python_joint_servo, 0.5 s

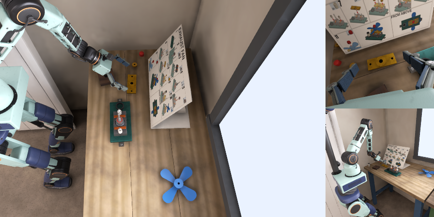R joints -10 40 23 127 52 -44 151, 548 165 68, 70 -7 -71, -10 -99 0, 138. Torso joints 356. Base. Camera 568 -545 1058, 12 46 -88, 99 -11 8
arm.servo_j([-0.171, 0.702, 0.395, 2.223, 0.916, -0.771, 2.632])
arm.gripper.move(0.138)
torso.move(0.356)
base.move(0.000, 0.000, 0.000)

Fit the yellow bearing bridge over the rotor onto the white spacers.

arm.servo_j([-0.164, 0.722, 0.393, 2.210, 0.889, -0.760, 2.631])
